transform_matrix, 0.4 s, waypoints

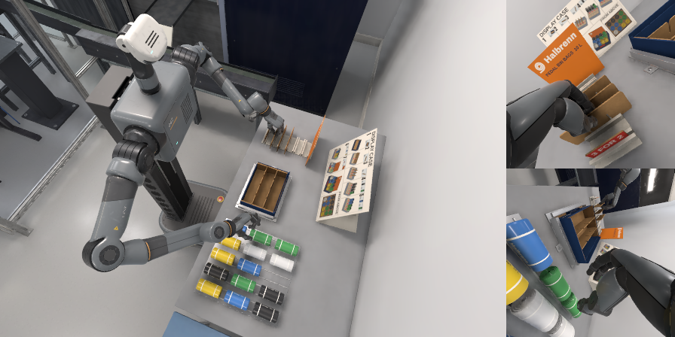R 468 -240 137, 65 -8 -76, 12 99 -1, 50, tips 17 14 124, 27 80 125, 6 80 125, -13 41 67. L 443 331 57, 9 -1 -100, -99 13 -9, 0, tips 16 -40 123, 24 -54 124, 6 -54 124, -13 -40 62. Base. Camera 535 -560 1275, -11 47 -88, 97 26 2
right matrix: -0.754 0.121 0.646 0.468 0.087 0.993 -0.083 -0.240 -0.651 -0.006 -0.759 0.137; gripper: 0.050; thumb: 0.017 0.014 0.124; index: 0.027 0.080 0.125; middle: 0.006 0.080 0.125; ring: -0.013 0.041 0.067
left matrix: -0.126 -0.988 0.090 0.443 -0.992 0.126 -0.006 0.331 -0.006 -0.090 -0.996 0.057; gripper: 0.000; thumb: 0.016 -0.040 0.123; index: 0.024 -0.054 0.124; middle: 0.006 -0.054 0.124; ring: -0.013 -0.040 0.062
base: 0.000 0.000 0.000

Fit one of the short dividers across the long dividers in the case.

right matrix: -0.754 0.121 0.646 0.468 0.087 0.993 -0.083 -0.239 -0.651 -0.006 -0.759 0.137; thumb: 0.017 0.013 0.124
left matrix: -0.157 -0.984 0.085 0.442 -0.988 0.156 -0.014 0.325 0.000 -0.086 -0.996 0.097; thumb: 0.022 -0.070 0.108; index: 0.023 -0.039 0.117; middle: 0.006 -0.039 0.116; ring: -0.013 -0.041 0.058
